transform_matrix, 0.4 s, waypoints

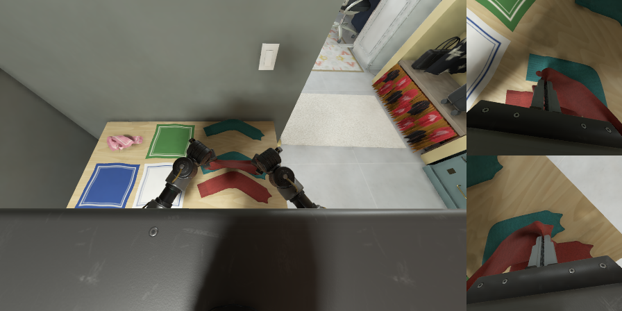R 429 -139 889, 27 -4 -96, -53 -84 -11, 3. L 461 136 889, 27 3 -96, 36 -93 7, 4. Base. Head 0 62. Camera 115 0 1611, 47 0 -88, 0 -100 0
right matrix: 0.802 -0.535 0.267 0.429 -0.544 -0.838 -0.043 -0.139 0.247 -0.111 -0.963 0.889; gripper: 0.003
left matrix: 0.894 0.360 0.267 0.461 0.367 -0.930 0.026 0.136 0.257 0.075 -0.963 0.889; gripper: 0.004
base: 0.000 0.000 0.000
head: 0.001 1.081

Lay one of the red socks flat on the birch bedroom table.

right matrix: 0.814 -0.539 0.216 0.367 -0.535 -0.841 -0.082 -0.140 0.226 -0.049 -0.973 0.837; gripper: 0.001
left matrix: 0.904 0.363 0.226 0.399 0.361 -0.931 0.052 0.135 0.229 0.035 -0.973 0.837; gripper: 0.006
